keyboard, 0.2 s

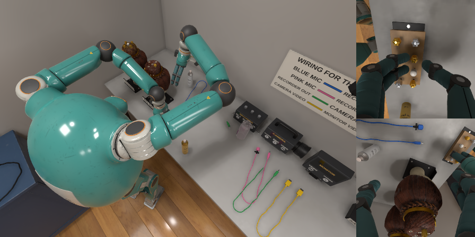R -17 667 719, -19 98 8, -38 0 -92, 122, tips 0 -70 145, 12 69 146, -12 70 146. L -122 881 567, 1 100 1, 74 -1 67, 20, tips 0 19 145, 12 -18 147, -12 -18 146. Base. Camera 948, -3 84 55, 100 4 0

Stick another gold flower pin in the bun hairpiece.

L> f13
